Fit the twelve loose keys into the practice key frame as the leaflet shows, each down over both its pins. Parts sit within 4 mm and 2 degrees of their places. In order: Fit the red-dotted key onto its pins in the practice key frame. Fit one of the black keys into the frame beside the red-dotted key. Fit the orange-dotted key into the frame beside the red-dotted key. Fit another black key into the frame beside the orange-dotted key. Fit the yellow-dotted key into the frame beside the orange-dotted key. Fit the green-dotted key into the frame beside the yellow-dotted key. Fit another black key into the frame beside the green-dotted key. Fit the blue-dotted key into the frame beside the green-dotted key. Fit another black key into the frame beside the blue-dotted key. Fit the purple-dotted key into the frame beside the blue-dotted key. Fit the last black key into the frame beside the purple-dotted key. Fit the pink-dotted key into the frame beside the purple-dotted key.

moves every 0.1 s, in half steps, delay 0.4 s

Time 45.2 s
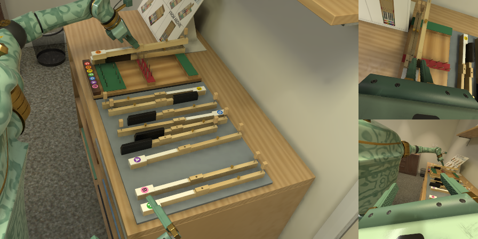C543 R487643333448507585577462550110e478683241 L475677531560577523539498408011e387641472

L500508500
L499510498499500503500
L499510498
L499510498
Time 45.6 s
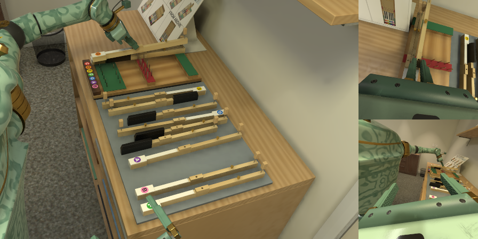C543 R487643333448507585577462550110e478683241 L475678532561576524539498408011e387642472

L500508500500502500500
L500508500499502503500
L500510500
L499510498
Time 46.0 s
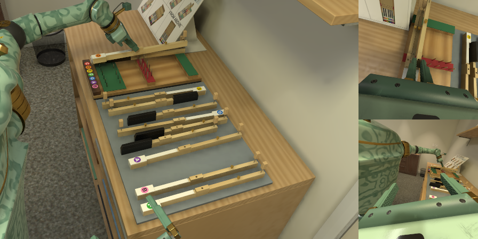C543 R487643333448507585577462550110e478683241 L475680532560577523539498408011e387642472

L499508498500500500500
L500508500
L500510500498500501500
L500510500499500503500
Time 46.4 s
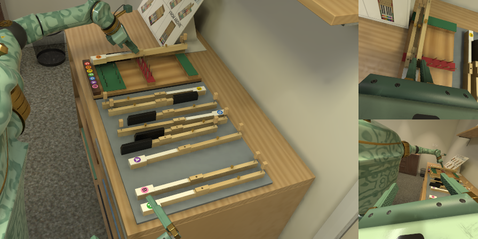C543 R487643333448507585577462550110e478683241 L475683532559578523538498407011e388642472

L500508500499500503500
hold
hold
L497498499
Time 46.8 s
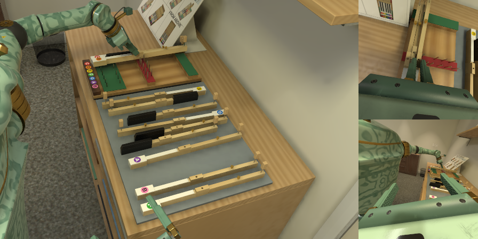C543 R487643333448507585577462550110e478683241 L475685532558578522538498407011e389642473

hold
L499498498500500500510
L500498500500500500507
hold
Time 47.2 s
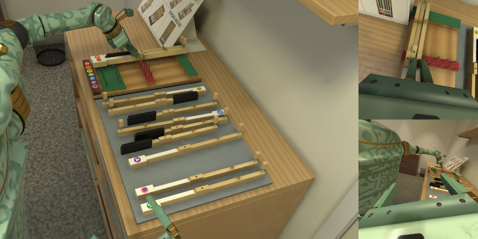C543 R487643333448507585577462550110e478683241 L475686532557579522538498407011e389641473

hold
hold
hold
L501476497
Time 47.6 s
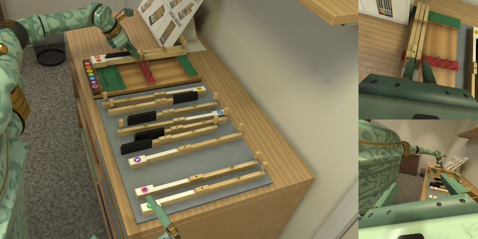C543 R487643333448507585577462550110e478683241 L475686532557579522538498407018e389641473

L503456489500500500506
L517456464
L535468437e492502497
L546484418e497504499
L549496412e503502501
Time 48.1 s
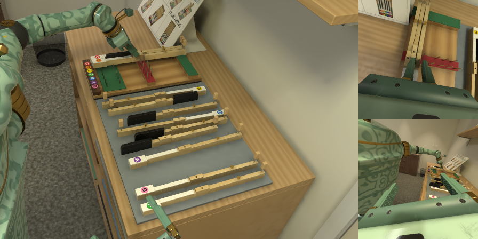C543 R487643333448507585577462550110e478683241 L476683531557579522538498407018e389641473

L548504410
L550506409
L550506409
L550506409
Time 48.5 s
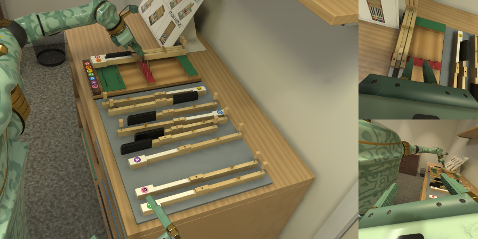C543 R487643333448507585577462550110e478683241 L483678518557579522538499408024e388641472

L548504410498500501500
L548504410
L550504409
L548508410
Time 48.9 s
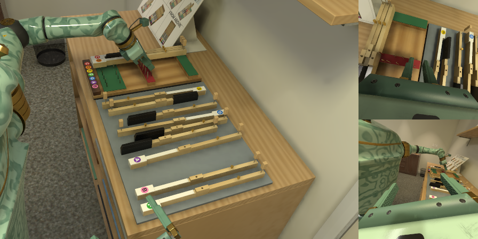C543 R487643333448507585577461550110e478683241 L493679499556579522538499408024e392640473

L547512413
L542518420
L531526441
L518528466
